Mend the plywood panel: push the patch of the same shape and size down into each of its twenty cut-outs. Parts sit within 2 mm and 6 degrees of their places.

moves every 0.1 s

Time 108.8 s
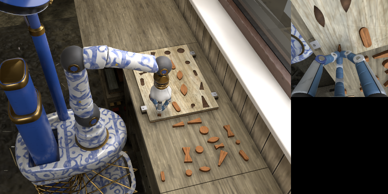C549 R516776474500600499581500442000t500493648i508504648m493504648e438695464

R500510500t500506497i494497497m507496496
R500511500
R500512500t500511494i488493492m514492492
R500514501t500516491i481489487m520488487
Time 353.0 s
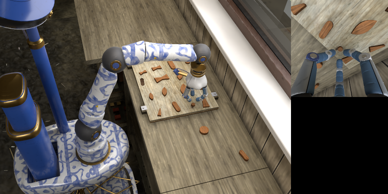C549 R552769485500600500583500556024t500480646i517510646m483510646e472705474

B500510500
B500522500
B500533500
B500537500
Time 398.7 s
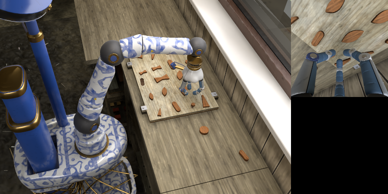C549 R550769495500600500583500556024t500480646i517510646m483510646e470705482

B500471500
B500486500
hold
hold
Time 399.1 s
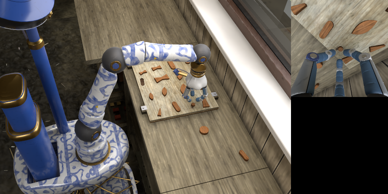C549 R552769486500600500583500556024t500480646i517510646m483510646e472705474

hold
hold
hold
B500503500
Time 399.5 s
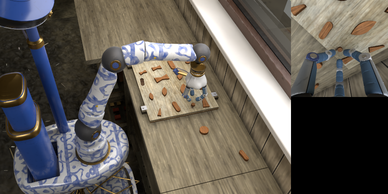C549 R552769486500600500583500556024t500480646i517510646m483510646e472705475

B500512500
B500525500
B500535499
B500537499
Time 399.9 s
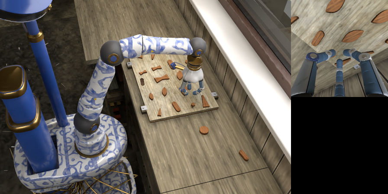C549 R549769497500600500583500556024t500480646i517510646m483510646e470705484

B500531500
B500520500
hold
hold
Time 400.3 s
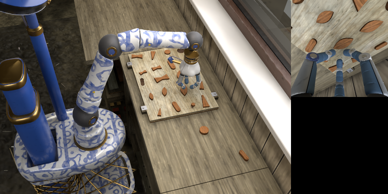C549 R547769504500600500583500556024t500480646i517510646m483510646e467705493

hold
hold
hold
hold
B500497500
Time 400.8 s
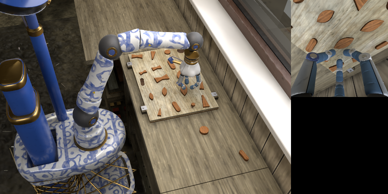C549 R547769504500600500583500556024t500480646i517510646m483510646e467705492

B500487500
B500473500
B500463500
B500461500
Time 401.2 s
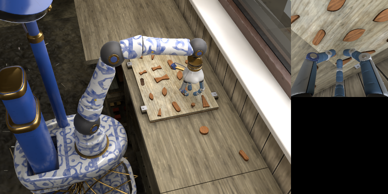C549 R551769492500600500583500556024t500480646i517510646m483510646e470705483

B500469500
B500483500
hold
hold
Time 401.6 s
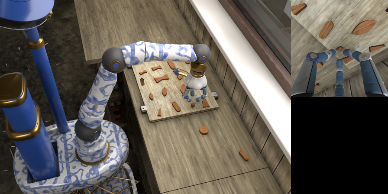C549 R552769485500600500583500556024t500480646i517510646m483510646e472705474

hold
hold
hold
hold
B500505500
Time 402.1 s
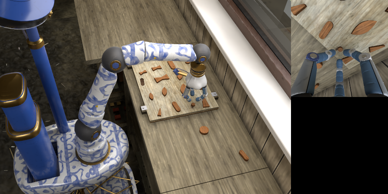C549 R552769486500600500583500556024t500480646i517510646m483510646e472705474

B500516500
B500529500
B500537500
B500537500
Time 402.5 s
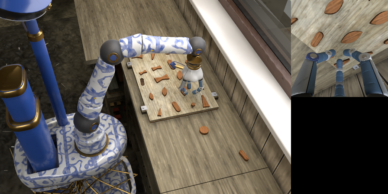C549 R549769498500600500583500556024t500480646i517510646m483510646e469705485

B500529500
B500517500
hold
hold
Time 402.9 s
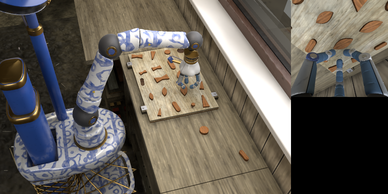C549 R547769504500600500583500556024t500480646i517510646m483510646e467705493

hold
hold
hold
hold
B500496500
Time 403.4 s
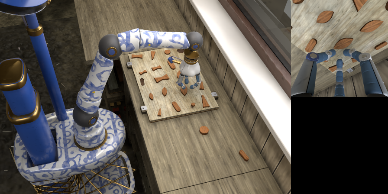C549 R547769504500600500583500556024t500480646i517510646m483510646e467705493

B500484500
B500470500
B500461500
B500461499
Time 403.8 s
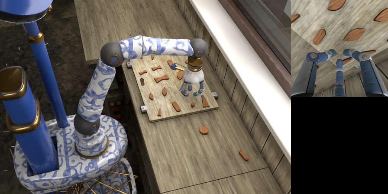C549 R551769491500600500583500556024t500480646i517510646m483510646e470705482

B500470499
B500485500
hold
hold
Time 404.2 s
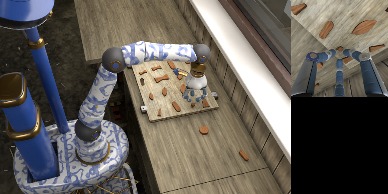C549 R552769485500600500583500556024t500480646i517510646m483510646e472705474

hold
hold
hold
B500502500
B500511500
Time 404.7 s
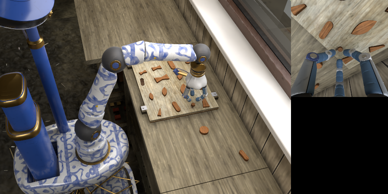C549 R552769486500600500583500556024t500480646i517510646m483510646e472705475

B500524500
B500534500
B500537500
B500533500
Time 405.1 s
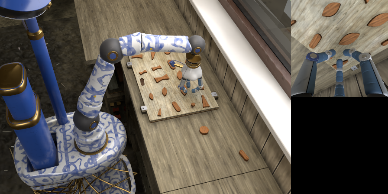C549 R548769500500600500583500556024t500480646i517510646m483510646e469705487

B500523500
hold
hold
B500500500
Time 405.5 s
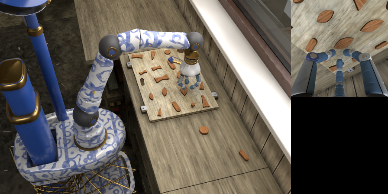C549 R547769503500600500583500556024t500480646i517510646m483510646e467705493

B500496500
B500483500
B500468501
B500460501
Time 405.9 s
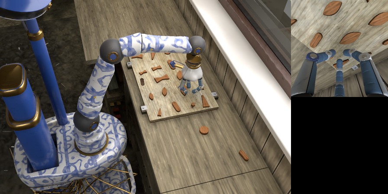C549 R550769495500600500583500556024t500480646i517510646m483510646e469705486

B500461501
B500471500
B500486500
hold
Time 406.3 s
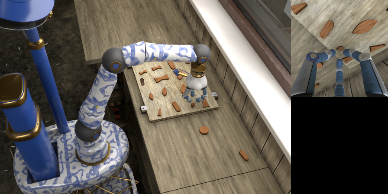C549 R552769485500600500583500556024t500480646i517510646m483510646e472705474

hold
hold
hold
hold
B500503500
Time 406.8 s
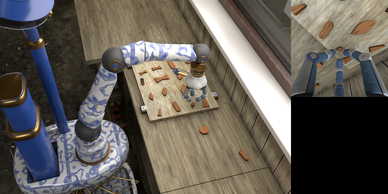C549 R552769485500600500583500556024t500480646i517510646m483510646e472705474

B500512500
B500525500
B500535499
B500537499
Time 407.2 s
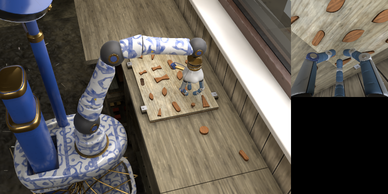C549 R549769497500600500583500556024t500480646i517510646m483510646e470705483

B500532500
B500521500
hold
hold
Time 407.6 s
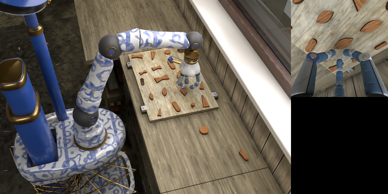C549 R547769504500600500583500556024t500480646i517510646m483510646e467705493

hold
hold
hold
hold
B500494500
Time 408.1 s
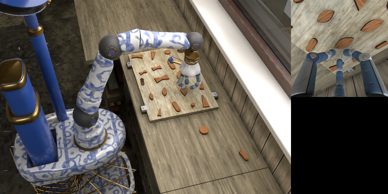C549 R547769503500600500583500556024t500480646i517510646m483510646e467705492

B500482500
B500468500
B500461501
B500463501
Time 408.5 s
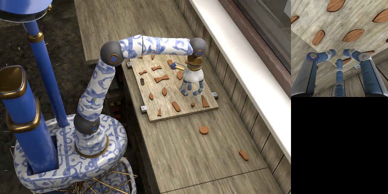C549 R550769492500600500583500556024t500480646i517510646m483510646e470705481

B500474500
hold
hold
B500500500
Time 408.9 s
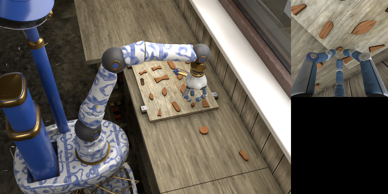C549 R552769486500600500583500556024t500480646i517510646m483510646e472705475

B500503500
B500514500
B500528500
B500536500
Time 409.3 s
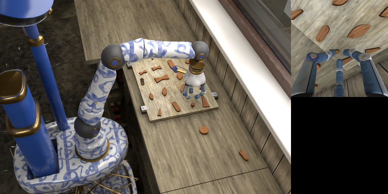C549 R551769491500600500583500556024t500480646i517510646m483510646e471705480

B500537500
B500531500
B500519500
hold
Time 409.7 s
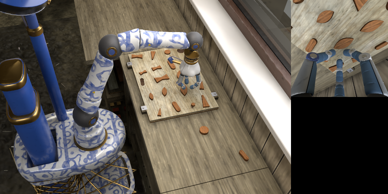C549 R547769504500600500583500556024t500480646i517510646m483510646e467705493

hold
hold
hold
hold
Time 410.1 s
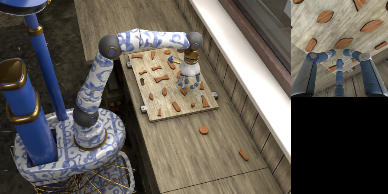C549 R547769504500600500583500556024t500480646i517510646m483510646e467705493

hold
B500497500
B500486500
B500471500
B500461500
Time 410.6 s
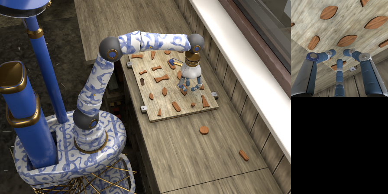C549 R549769498500600500583500556024t500480646i517510646m483510646e469705487

B500460500
B500469500
B500485499
hold
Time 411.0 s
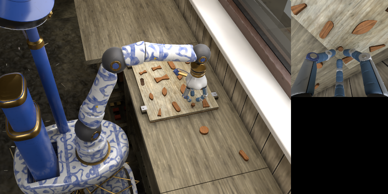C549 R552769485500600501583500556024t500480646i517510646m483510646e472705474

hold
hold
hold
hold
B500502500
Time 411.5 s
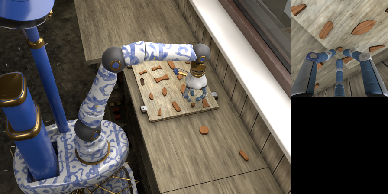C549 R552769486500600500583500556024t500480646i517510646m483510646e472705475

B500511500
B500524500
B500534501
B500537501
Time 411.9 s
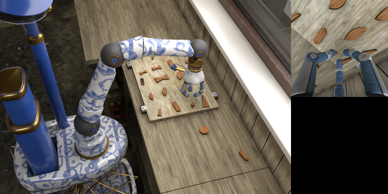C549 R550769494500600500583500556024t500480646i517510646m483510646e470705483

B500533500
B500522500
hold
hold
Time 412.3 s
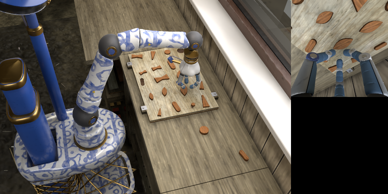C549 R547769504500600500583500556024t500480646i517510646m483510646e467705493

B500500500
B500495500
B500482500
B500468500
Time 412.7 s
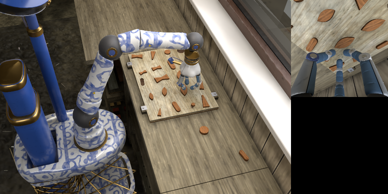C549 R547769503500600500583500556024t500480646i517510646m483510646e468705490

B500461500
B500463500
B500473500
B500488500
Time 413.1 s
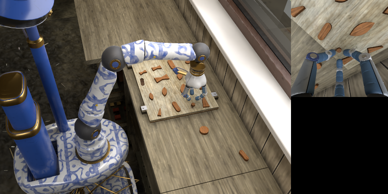C549 R552769486500600500583500556024t500480646i517510646m483510646e472705475

hold
hold
B500503500
B500512500
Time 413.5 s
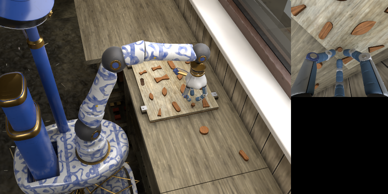C549 R552769486500600500583500556024t500480646i517510646m483510646e472705475

B500525500
B500536500
B500538500
B500532499
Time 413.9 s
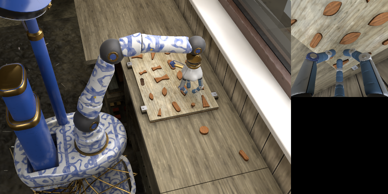C549 R549769497500600500583500556024t500480646i517510646m483510646e468705488

B500521499
hold
hold
hold
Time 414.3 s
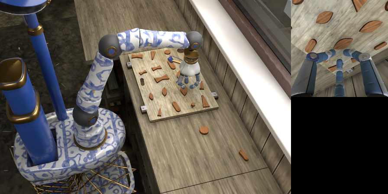C549 R547769504500600500583500556024t500480646i517510646m483510646e467705493

hold
hold
hold
B500498500
B500489500
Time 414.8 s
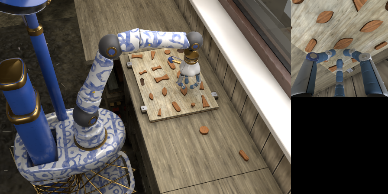C549 R547769504500600500583500556024t500480646i517510646m483510646e467705493

B500474500
B500462500
B500459500
B500466500
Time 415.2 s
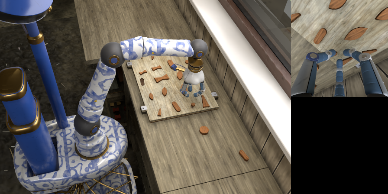C549 R551769490500600500583500556024t500480646i517510646m483510646e471705479

B500479500
hold
hold
hold
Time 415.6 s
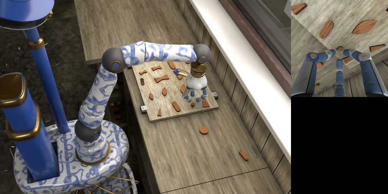C549 R552769485500600500583500556024t500480646i517510646m483510646e472705474

hold
hold
hold
B500503500
B500512500
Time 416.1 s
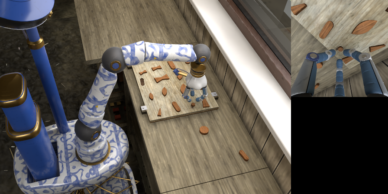C549 R552769485500600500583500556024t500480646i517510646m483510646e472705475

B500525500
B500535500
B500538500
B500534500
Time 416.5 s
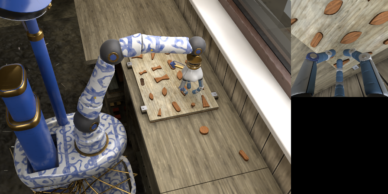C549 R549769499500600500583500556024t500480646i517510646m483510646e469705487

B500523500
hold
hold
hold
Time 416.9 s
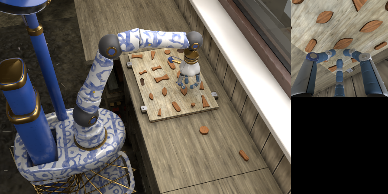C549 R547769504500600500583500556024t500480646i517510646m483510646e467705493

hold
hold
hold
B500495500
